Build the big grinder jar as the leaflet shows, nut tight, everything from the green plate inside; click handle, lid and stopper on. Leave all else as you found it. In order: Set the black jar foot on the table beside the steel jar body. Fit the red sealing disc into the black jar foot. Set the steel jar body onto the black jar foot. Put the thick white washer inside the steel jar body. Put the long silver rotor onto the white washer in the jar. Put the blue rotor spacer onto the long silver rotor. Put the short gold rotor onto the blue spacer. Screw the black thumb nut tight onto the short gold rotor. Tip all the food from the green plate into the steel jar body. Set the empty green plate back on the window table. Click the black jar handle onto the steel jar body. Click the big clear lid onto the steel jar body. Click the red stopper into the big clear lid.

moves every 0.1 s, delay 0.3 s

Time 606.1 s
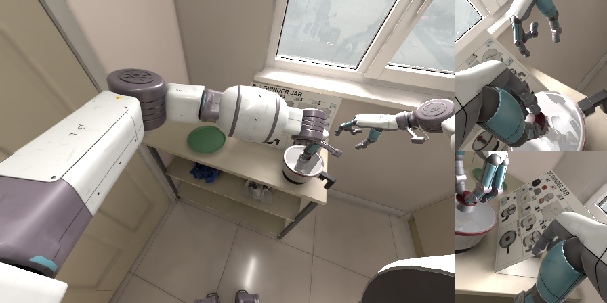C552 R635641378487598512427483566051t521510653i521606654m509555593e673565249 L584641360502600504433504426015t521461653i534427654m509425654e451564337

Lt500506500i500492500m500493500
Lt500510499i500490500m500490500
Lt501514499i500488500m500489500
Lt501512500i500488501m500489500
Lt500510500i500488500m500490500
Lt500509500i500489500m500490500
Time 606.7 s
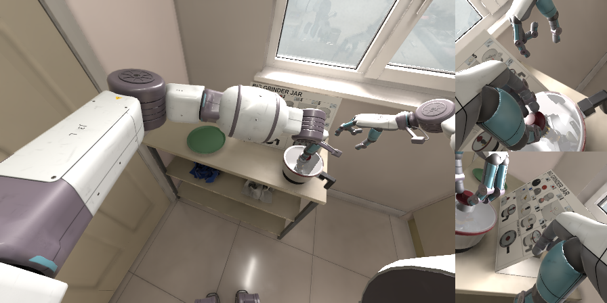C552 R635641378487598512427483566051t521510653i521606654m509555593e673565249 L584641360502600504432504426031t521469653i534418654m509416654e451564337

Lt500510500i500489500m500489500
Lt500509500i500490500m500490500
hold
hold
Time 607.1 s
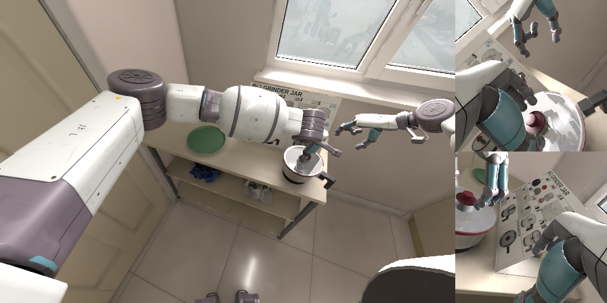C552 R635641378487598512427483566051t521510653i521606654m509555593e673565249 L584641360502600504432504426058t521482653i534403654m509403654e451564337

hold
hold
hold
L500499500
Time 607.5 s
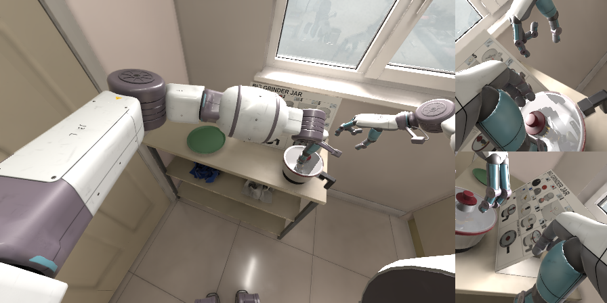C552 R635641378487598512427483566051t521510653i521606654m509555593e673565249 L584641360502600504432504426074t521489653i534395654m509395654e451564337

L498489500500500501500
L495475500
L479471506e478479502
L458475512e458479501
L445478516e447480498
L444479517e447482494
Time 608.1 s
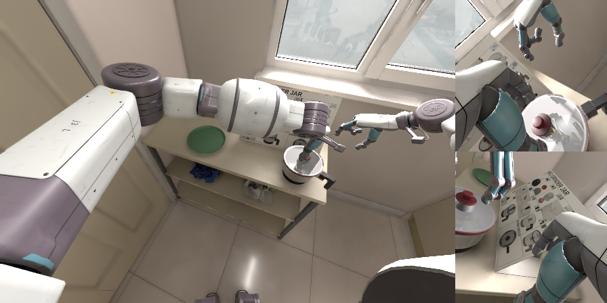C552 R635641378487598512427482566051t521510653i521606654m509555593e673565249 L580632361502600504432504426074t521489653i534395654m509395654e447559338

L454481515e455484493
L465486511e466487493
L481493505
L494496502
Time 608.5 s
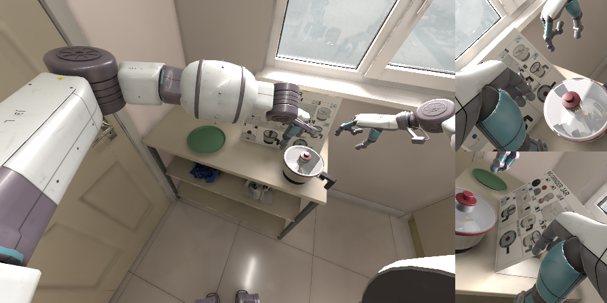C552 R635640378487598512427482566051t521510653i521606654m509555593e674565249 L558623367502600504432505426074t521489653i534395654m509395654e426551335

hold
L500501501
hold
hold
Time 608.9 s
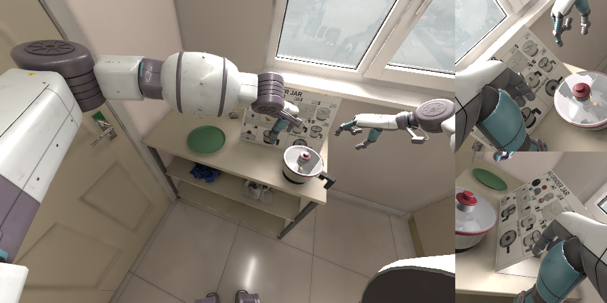C552 R635641378487598512427483566051t521510653i521606654m509555593e673565249 L553621368502600504432504426074t521489653i534395654m509395654e420549334

hold
hold
hold
hold
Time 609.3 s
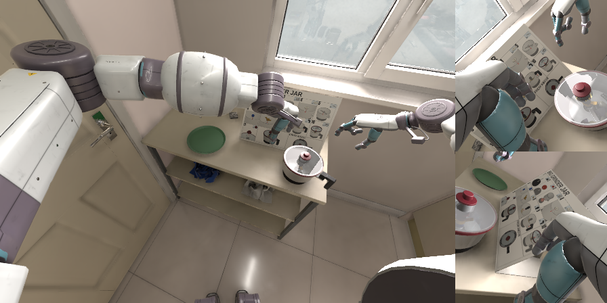C552 R635641378487598512427483566051t521510653i521606654m509555593e673565249 L553621369502600504432504426074t521489653i534395654m509395654e421549334

hold
hold
hold
hold
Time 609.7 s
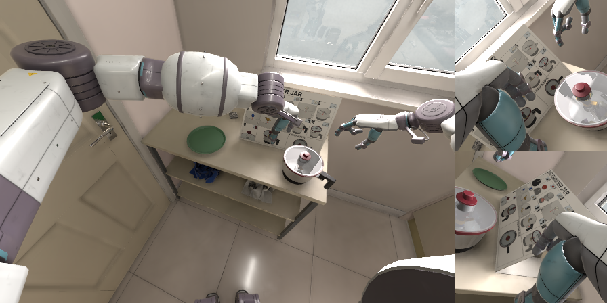C552 R635641378487598512427483566051t521510653i521606654m509555593e673565249 L553621369502600504432504426074t521489653i534395654m509395654e420549334

hold
hold
hold
hold
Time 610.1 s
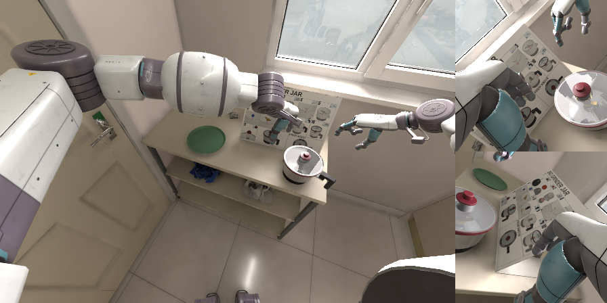C552 R635641378487598512427483566051t521510653i521606654m509555593e673565249 L553621369502600504432504426074t521489653i534395654m509395654e421549334

done
